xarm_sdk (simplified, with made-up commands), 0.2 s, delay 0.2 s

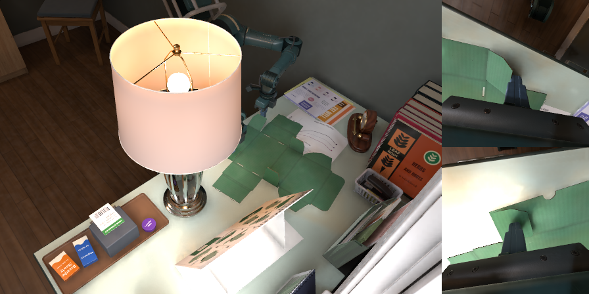R 449 -151 20, 0 -1 -100, -6 100 -1, 0. L 416 91 42, -1 2 -100, -14 99 2, 0. Base. Camera 1052 -916 1136, -43 50 -75, 72 70 5
right.set_servo_cartesian([449.2, -150.5, 20.4, -179.6, 0.2, -176.7])
right.set_gripper_position(0)
left.set_servo_cartesian([415.9, 90.8, 42.3, 178.7, -0.5, -171.9])
left.set_gripper_position(0)
base.move(0.0, 0.0, 0.0)

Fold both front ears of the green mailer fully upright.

right.set_servo_cartesian([450.0, -151.7, 11.8, -179.3, 0.2, -176.8])
left.set_servo_cartesian([422.1, 56.8, 60.6, 178.8, -0.4, -171.9])
